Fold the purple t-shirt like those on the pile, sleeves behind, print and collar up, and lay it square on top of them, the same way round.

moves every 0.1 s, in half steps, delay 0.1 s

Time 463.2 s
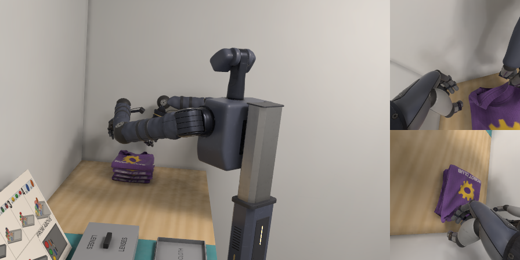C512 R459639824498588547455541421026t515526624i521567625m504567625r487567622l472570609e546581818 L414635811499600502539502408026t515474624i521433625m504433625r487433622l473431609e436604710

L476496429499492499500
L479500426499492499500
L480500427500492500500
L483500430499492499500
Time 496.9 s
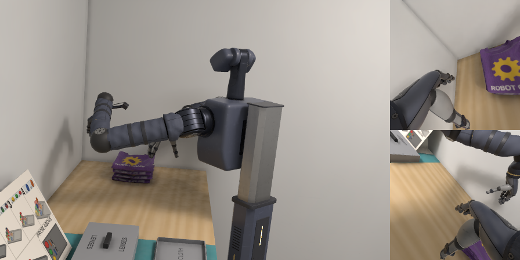C512 R479631735500600499406500466096t515488623i521605624m504606626r487607621l472604602e542581815 L402623756500600500546500411096t515513623i521394624m504394625r488393622l473398604e424600659

hold
hold
hold
hold
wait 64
done
